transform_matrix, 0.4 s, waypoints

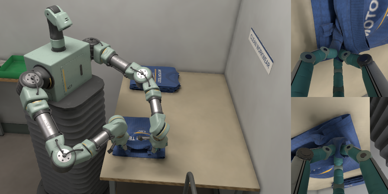R 376 -1 861, -18 38 -91, -85 39 34, 4, tips 0 -14 144, 6 1 147, -10 3 146. L 550 81 862, -18 38 -91, -83 44 35, 3, tips 0 4 146, 10 -7 144, -8 -9 147. Base. Camera 974 -894 1936, -38 72 -58, 87 49 4
right matrix: -0.485 -0.855 -0.184 0.376 -0.837 0.393 0.382 -0.001 -0.254 0.339 -0.906 0.861; gripper: 0.004; thumb: 0.000 -0.014 0.144; index: 0.006 0.001 0.147; middle: -0.010 0.003 0.146
left matrix: -0.529 -0.830 -0.179 0.550 -0.814 0.436 0.385 0.081 -0.241 0.349 -0.905 0.862; gripper: 0.003; thumb: 0.000 0.004 0.146; index: 0.010 -0.007 0.144; middle: -0.008 -0.009 0.147
base: 0.000 0.000 0.000

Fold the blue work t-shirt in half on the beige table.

right matrix: -0.485 -0.855 -0.185 0.376 -0.837 0.392 0.381 0.000 -0.253 0.339 -0.906 0.862; gripper: 0.026; thumb: 0.000 0.007 0.132; index: -0.027 -0.016 0.118; middle: 0.023 -0.013 0.119
left matrix: -0.528 -0.830 -0.179 0.550 -0.814 0.435 0.385 0.080 -0.242 0.349 -0.905 0.861; gripper: 0.028; thumb: 0.000 -0.022 0.128; index: -0.015 0.009 0.124; middle: 0.023 0.013 0.119
